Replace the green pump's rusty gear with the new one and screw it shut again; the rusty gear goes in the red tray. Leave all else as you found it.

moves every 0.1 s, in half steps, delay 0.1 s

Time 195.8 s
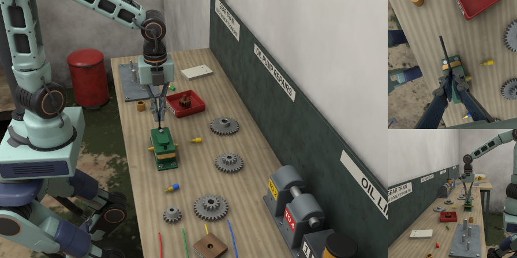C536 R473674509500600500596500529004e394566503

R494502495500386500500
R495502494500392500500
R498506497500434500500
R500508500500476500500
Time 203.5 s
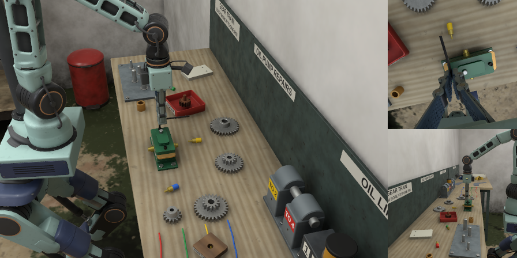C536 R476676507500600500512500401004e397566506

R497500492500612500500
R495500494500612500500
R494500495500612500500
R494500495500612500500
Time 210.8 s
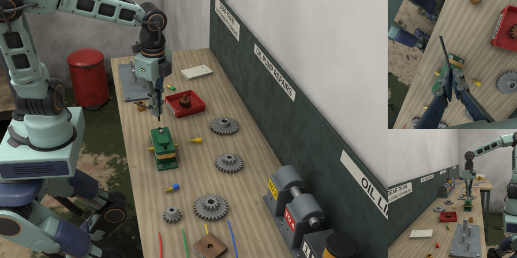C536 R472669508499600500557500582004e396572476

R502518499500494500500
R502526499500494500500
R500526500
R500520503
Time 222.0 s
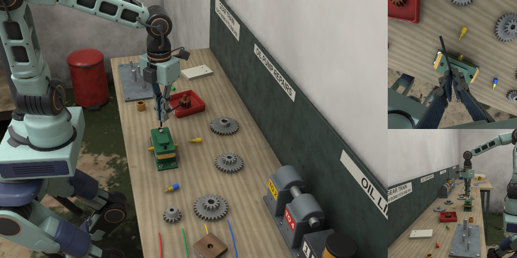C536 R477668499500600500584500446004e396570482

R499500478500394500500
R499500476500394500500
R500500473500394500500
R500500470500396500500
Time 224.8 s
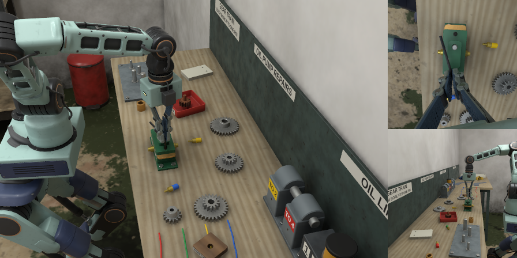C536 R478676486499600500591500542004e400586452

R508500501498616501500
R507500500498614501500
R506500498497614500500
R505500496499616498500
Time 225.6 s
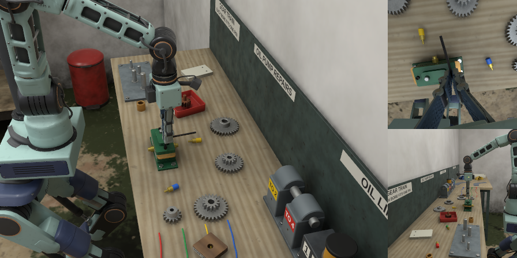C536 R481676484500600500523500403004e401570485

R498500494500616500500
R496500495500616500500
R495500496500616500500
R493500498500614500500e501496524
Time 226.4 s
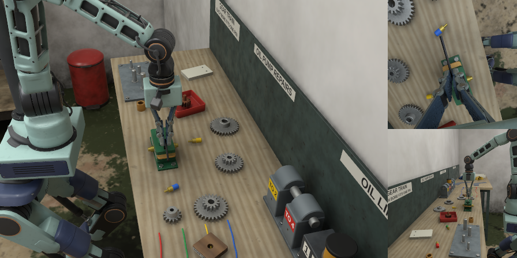C536 R479676482500600499400500497004e401568496

R496492505500560500500
R501486504500502500500
R504490499501446502500e501500502
R505498496501404502500
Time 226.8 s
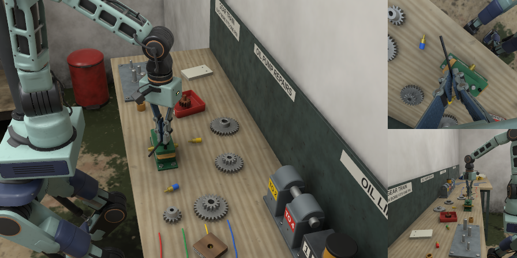C536 R479674482500600499409501540004e400567499

R507502500500386500500
R507500500500386500500
R507500502500386500500e503502488
R505502504500386500500
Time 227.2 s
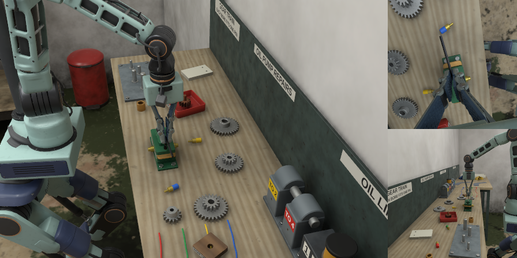C536 R480674482500600499407500463004e401568496

R505500506500386500500
R504500505500384500500e498502484
R502500506502384499500
R500500510502384499500e496502481
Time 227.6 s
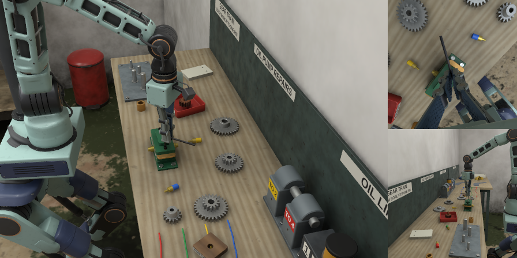C536 R481674483500600499468499405004e401568493

R498500507500384500500e496504475
R498500507500386500500
R495500506500386500500e492512453
R494500505500386500500e492516443
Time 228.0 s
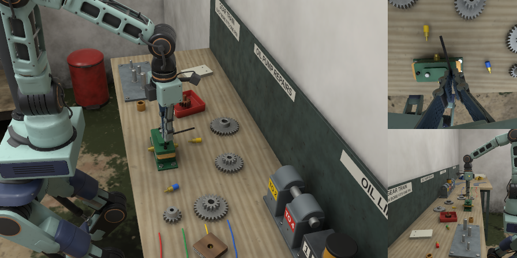C536 R481674485500600500553500415004e400569487

R494500505500386500500e493522428
R493500500501386502500e494530419
R493500500501386502500
R493500500502384499500
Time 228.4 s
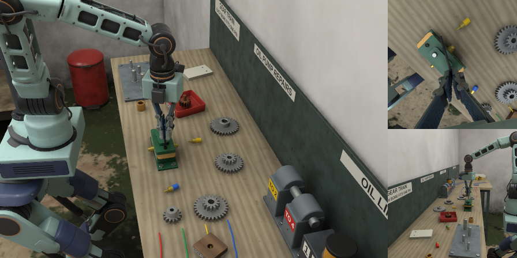C536 R479674486500600500599500486004e398574472

R493500498502386499500
R494502495500386500500
R495502494500386500500
R495500494500386500500
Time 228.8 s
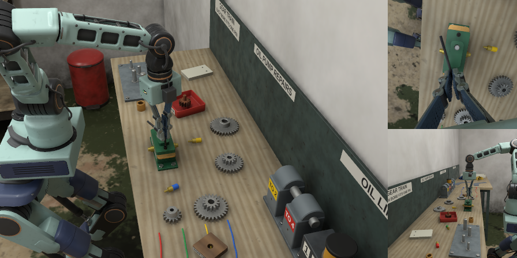C536 R478674485500600500574500568004e399585454

R497500492500386500500
R498502494500394500500
R499502496500434500500
R500500500500478500500
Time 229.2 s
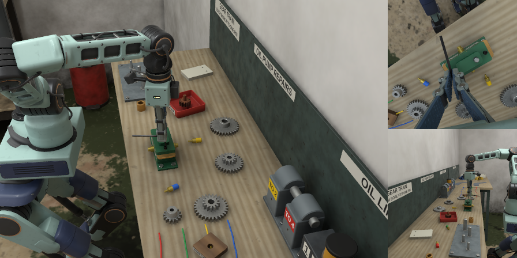C536 R477674484500600500497500600004e402598440

hold
hold
R502500499500500503500
hold
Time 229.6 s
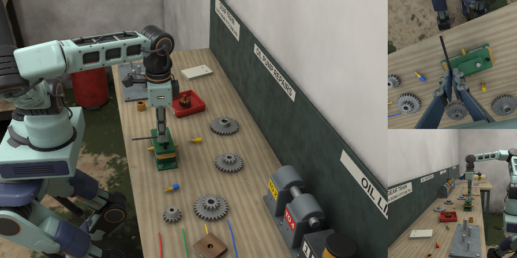C536 R477674484500600500488500599004e402599439

R502502499
R500504500
R500506500
R500506500500500497500
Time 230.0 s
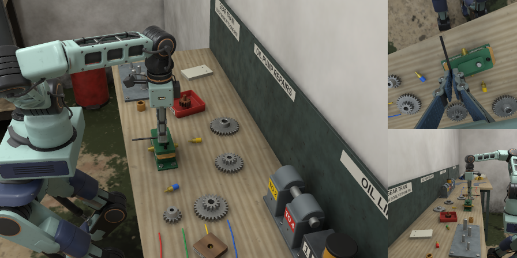C536 R478675484499600500487500599004e403599439

R498504501
hold
R501502502
hold
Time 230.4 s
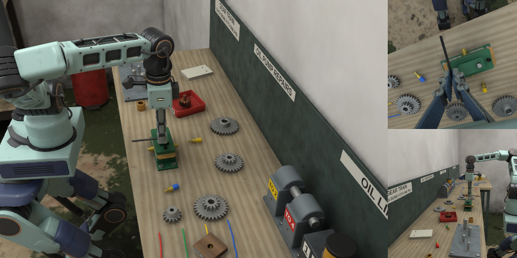C536 R477675484500600500487500599004e402600439

R501502502500508500500
R501502504500550500500
R502502506500592500500
R503500508500612500500
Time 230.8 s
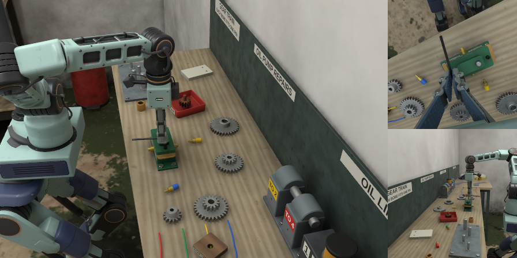C536 R477675484500600500504500600004e402597441

R506500508500616500500e490442563
R506502508500616500500
R506502505500616500500
R508502504498616501500
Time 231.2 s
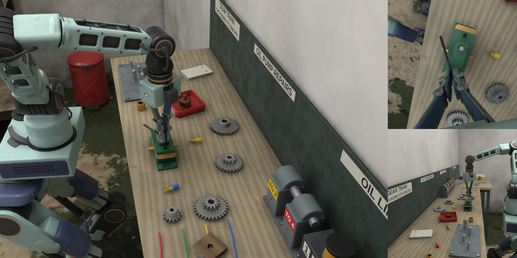C536 R478675485500600500579500562004e399584455

R508502504498614501500
R508502501497614500500
R507500500499616498500
R506500498500616500500
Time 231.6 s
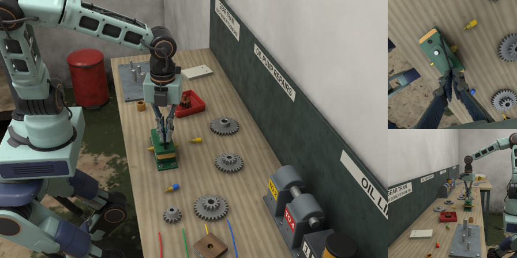C536 R480676486500600500598500478004e399574473

R506500498500616500500
R505500496498616501500
R504500495498614501500
R501500494500616500500
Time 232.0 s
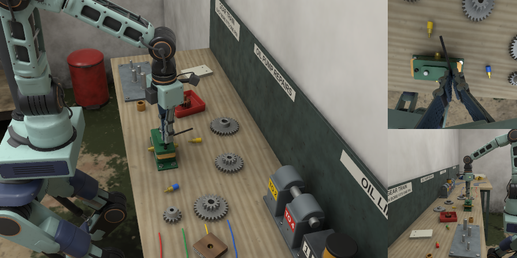C536 R481676485500600500544500410004e401569487

R501500494500614500500
R498500494500616500500e504496525
R496500495500614500500
R495500496498616501500
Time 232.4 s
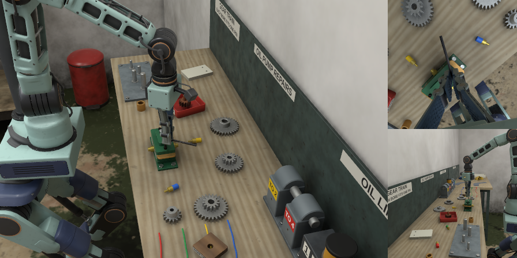C536 R481676483500600500459500409004e402568492

R494500499500616503500
R493500500500614500500
R493500500500616500500
R492500503500616500500
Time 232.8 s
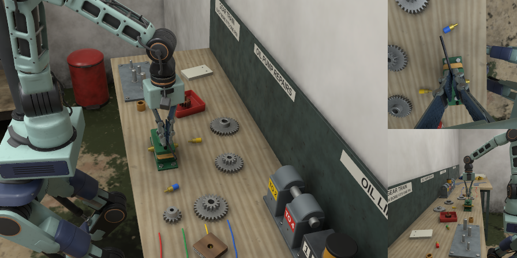C536 R480676482500600499403500474004e402568496

R494500505502608499500
R496492505502560499500
R502486503501502502500
R504490499501444502500
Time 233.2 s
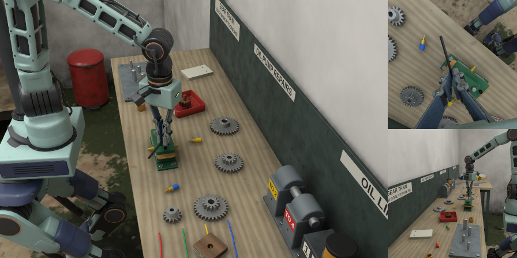C536 R478675482501600499410501544004e401567499

R505498496500404500500e503502490
R506502501500388500500
R507502502500384500500e505502486
R506500501500386500500
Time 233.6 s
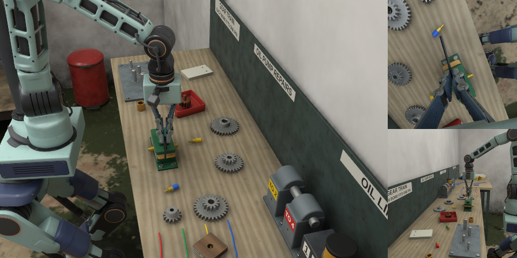C536 R480674482500600499401500484004e401568496

R505500504500386500500
R505500506500384500500e501504482
R505500506500386500500e500504483
R503500508500386500500e498504477
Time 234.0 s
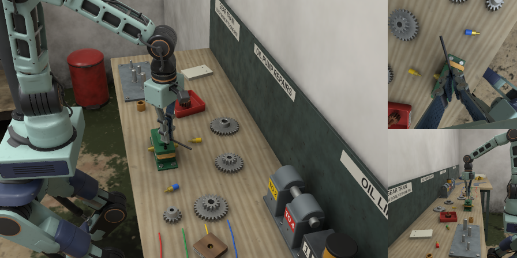C536 R481674483500600499449499414004e401568493

R499500506500386500500e497506470
R498500507501386502500
R496500508503386500500e493512450
R496500505502386499500
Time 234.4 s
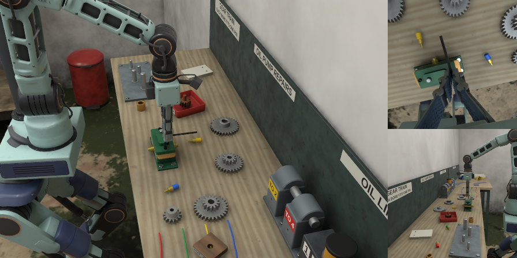C536 R481674485500600499534499406004e401570485

R494500505500386500500
R492500503500386500500
R494502502500388500500
R493500500500384500500
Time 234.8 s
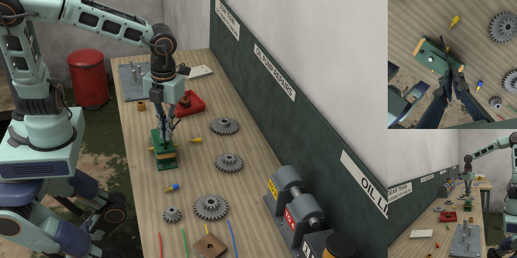C536 R480674486500600500594500465004e399575471

R492500499501386502500
R493500498501386502500
R495502496502386499500
R494502495502386499500
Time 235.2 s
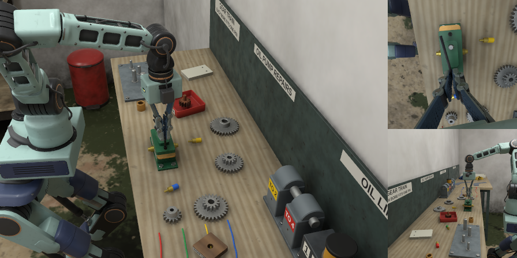C536 R478674486499600500587501550004e400585453

R494500492500386500500
R497500492498386501500
R501502494500394500500
R500506497500436500500
